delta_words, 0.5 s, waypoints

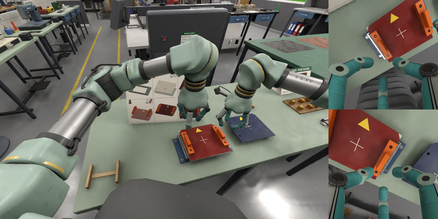R 268 427 363, -4 100 -2, 98 4 21, 37, tips 0 -27 146, 23 13 146, -23 14 146. L 98 365 325, 7 100 1, 98 -7 20, 38, tips 0 27 147, 24 -14 146, -23 -14 147. Base. Camera 1425, 0 69 72, 100 0 0

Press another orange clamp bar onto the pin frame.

done
